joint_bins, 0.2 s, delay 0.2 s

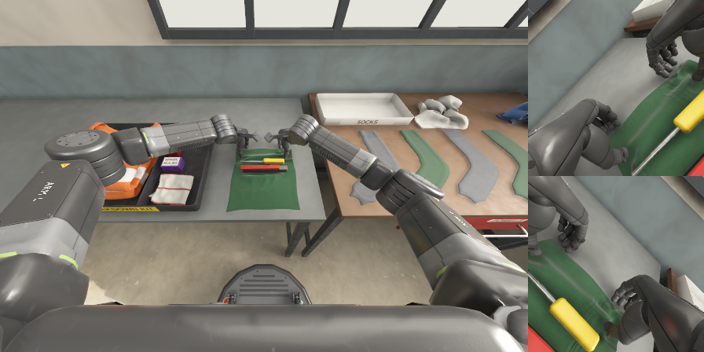R joints 60 23 -65 78 35 -64 41, 604 -81 15, 1 0 -100, 98 21 1, 36, tips 13 21 124, 21 71 125, 4 72 125, -13 69 122, -27 73 109. L joints 80 26 -98 78 50 -50 58, 607 88 15, 1 0 -100, -98 21 -1, 38, tips 14 -18 125, 21 -71 125, 4 -71 125, -13 -71 122, -28 -75 110. Torso joints 280. Base. Head 0 52. Camera 87 0 560, 58 0 -82, 0 -100 0

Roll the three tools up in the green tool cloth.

128 128 128 127 128 129 128 89 125 100 137 129 143 132 128 136 130 128 131 128 128 131 128 128 128 128 128 128 128 128 0 129 120 125 128 133 126 128 132 127 128 130 128 129 129 128 128 128 128 128 128 128
